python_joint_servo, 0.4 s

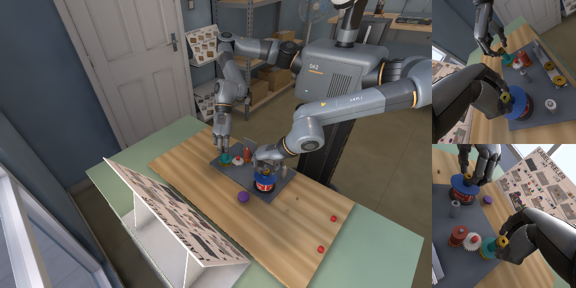R joints 77 83 -83 124 70 -43 37, 569 -171 107, 0 -1 -100, 85 53 -1, 29, tips 17 24 123, 26 69 124, 6 70 124, -13 40 62. L joints 107 56 -105 102 128 -34 -28, 570 23 111, 0 1 -100, -25 97 1, 22, tips 16 -27 123, 25 -66 125, 6 -66 125, -13 -40 67. Torso joints 606. Base. Camera 1032 288 662, -52 -57 -64, -70 71 -6
right.servo_j([1.337, 1.450, -1.445, 2.163, 1.221, -0.748, 0.638])
right.gripper.move(0.029)
right.move_thumb(0.017, 0.024, 0.123)
right.move_index(0.026, 0.069, 0.124)
right.move_middle(0.006, 0.070, 0.124)
right.move_ring(-0.013, 0.040, 0.062)
left.servo_j([1.866, 0.979, -1.841, 1.788, 2.240, -0.594, -0.493])
left.gripper.move(0.022)
left.move_thumb(0.016, -0.027, 0.123)
left.move_index(0.025, -0.066, 0.125)
left.move_middle(0.006, -0.066, 0.125)
left.move_ring(-0.013, -0.040, 0.067)
torso.move(0.606)
base.move(0.000, 0.000, 0.000)

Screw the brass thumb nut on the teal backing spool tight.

right.servo_j([1.315, 1.362, -1.299, 1.904, 1.967, -0.854, -0.501])
right.gripper.move(0.031)
right.move_thumb(0.017, 0.023, 0.124)
right.move_index(0.026, 0.070, 0.125)
right.move_middle(0.006, 0.071, 0.125)
right.move_ring(-0.013, 0.040, 0.066)
left.servo_j([1.884, 0.984, -1.863, 1.808, 2.221, -0.563, -0.451])
left.gripper.move(0.003)
left.move_thumb(0.019, -0.049, 0.117)
left.move_index(0.024, -0.053, 0.121)
left.move_middle(0.006, -0.055, 0.120)
left.move_ring(-0.013, -0.040, 0.064)
